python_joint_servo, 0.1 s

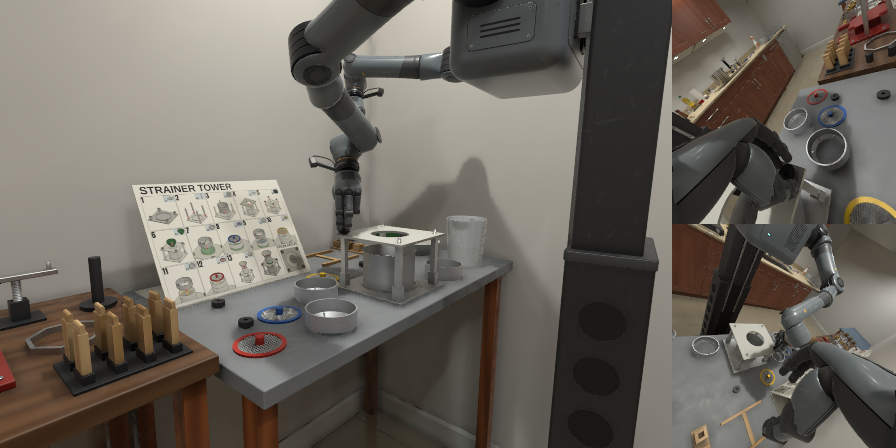R joints 67 58 -53 62 118 -102 -96, 599 -301 405, 0 0 -100, -47 88 0, 63, tips 17 7 124, 27 86 125, 6 86 125, -13 40 67. L joints 68 13 -91 75 91 -102 -149, 434 7 167, 0 2 -100, 67 -74 -2, 24, tips 16 -26 123, 25 -66 125, 6 -67 124, -14 -43 56. Torso joints 853. Base. Camera -131 775 312, 60 -79 -15, -80 -60 0
right.servo_j([1.173, 1.007, -0.926, 1.082, 2.064, -1.781, -1.684])
right.gripper.move(0.063)
right.move_thumb(0.017, 0.007, 0.124)
right.move_index(0.027, 0.086, 0.125)
right.move_middle(0.006, 0.086, 0.125)
right.move_ring(-0.013, 0.040, 0.067)
left.servo_j([1.192, 0.222, -1.588, 1.314, 1.587, -1.774, -2.604])
left.gripper.move(0.024)
left.move_thumb(0.016, -0.026, 0.123)
left.move_index(0.025, -0.066, 0.125)
left.move_middle(0.006, -0.067, 0.124)
left.move_ring(-0.014, -0.043, 0.056)
torso.move(0.853)
base.move(0.000, 0.000, 0.000)

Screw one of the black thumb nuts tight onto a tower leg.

right.servo_j([1.175, 1.004, -0.927, 1.077, 2.063, -1.782, -1.684])
right.move_index(0.027, 0.087, 0.125)
right.move_middle(0.006, 0.087, 0.125)
right.move_ring(-0.013, 0.040, 0.066)
left.servo_j([1.153, 0.253, -1.504, 1.259, 1.682, -1.733, -2.397])
left.gripper.move(0.030)
left.move_thumb(0.016, -0.022, 0.123)
left.move_index(0.026, -0.071, 0.125)
left.move_middle(0.006, -0.070, 0.124)
left.move_ring(-0.014, -0.043, 0.058)
